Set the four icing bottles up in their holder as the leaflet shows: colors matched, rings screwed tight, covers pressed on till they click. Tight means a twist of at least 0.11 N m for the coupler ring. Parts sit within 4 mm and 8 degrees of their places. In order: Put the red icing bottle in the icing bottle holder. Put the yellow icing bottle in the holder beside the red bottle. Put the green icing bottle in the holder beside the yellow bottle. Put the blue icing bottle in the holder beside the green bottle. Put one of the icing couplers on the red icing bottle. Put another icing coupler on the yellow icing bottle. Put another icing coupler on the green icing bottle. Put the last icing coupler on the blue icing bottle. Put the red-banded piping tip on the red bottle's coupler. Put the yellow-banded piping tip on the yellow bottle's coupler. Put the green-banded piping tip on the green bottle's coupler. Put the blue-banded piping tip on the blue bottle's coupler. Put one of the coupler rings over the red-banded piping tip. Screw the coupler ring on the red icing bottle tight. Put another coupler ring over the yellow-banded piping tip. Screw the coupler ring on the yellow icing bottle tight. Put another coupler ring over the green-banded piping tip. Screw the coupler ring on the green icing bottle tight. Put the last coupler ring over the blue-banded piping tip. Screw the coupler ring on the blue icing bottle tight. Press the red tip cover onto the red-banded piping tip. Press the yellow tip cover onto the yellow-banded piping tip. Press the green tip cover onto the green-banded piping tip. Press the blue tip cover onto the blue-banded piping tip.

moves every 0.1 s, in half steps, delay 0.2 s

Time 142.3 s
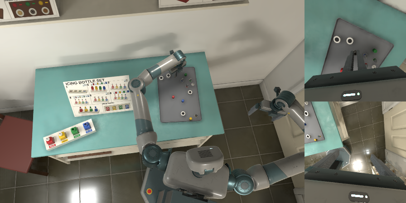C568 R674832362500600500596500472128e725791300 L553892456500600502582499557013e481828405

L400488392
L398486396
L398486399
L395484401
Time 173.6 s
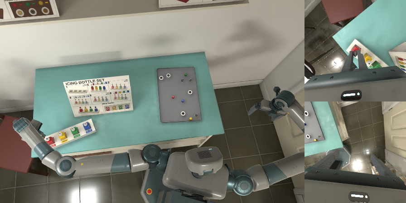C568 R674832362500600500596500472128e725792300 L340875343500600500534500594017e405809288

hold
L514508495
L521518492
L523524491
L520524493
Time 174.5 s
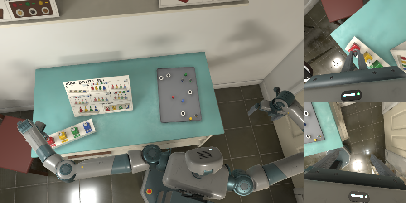C568 R674832362500600500596500472128e725792300 L344879342500600500534500594017e406811284

L502512496
hold
hold
L502498499
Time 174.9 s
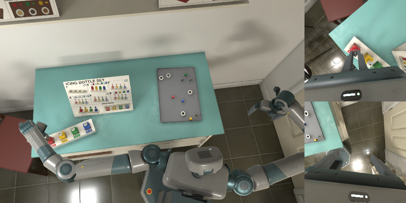C568 R674832362500600500596500472128e725792300 L344883342500600500534500594017e406812284

hold
hold
L502498499500500500512
hold
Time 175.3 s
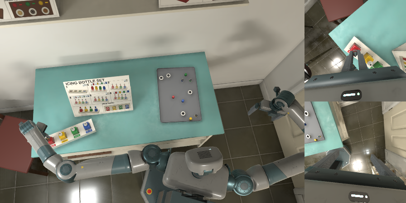C568 R674832362500600500596500472128e725792300 L344883342500600500534500594017e406812284

hold
hold
L500488497
L500472497
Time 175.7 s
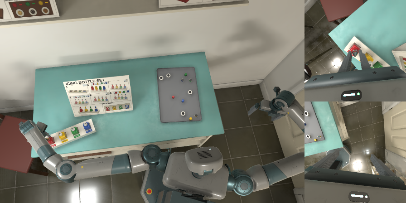C568 R674832362500600500596500472128e725792300 L344883342500600500534500594029e406812284

L503450498
L507428500e503478498
L526424511
L553436528
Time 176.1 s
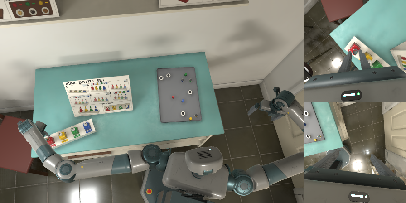C568 R673832362500600500596500472128e725792300 L344878342500600500534500594029e406810284

L589458546500502500503
L617482560
L637498568500504500500e504500482
L648508572502506499500
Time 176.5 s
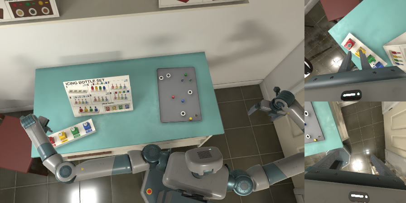C568 R674832362500600500596500472128e725791300 L354869347500600500535501594032e406806282

L651512570
L654514567500506497500
L656516563500506497500e493508525
L657516561500506497500e492510533
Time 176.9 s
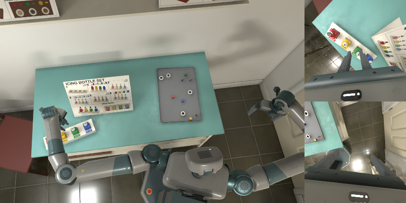C568 R674832362500600500596500472128e725792300 L378870360499600500537501593032e407805279

L657516561502506496500e491514544
L657516558500506497500e490510557
L659516554500506497500e490510567
L660516551500506497500e491512579
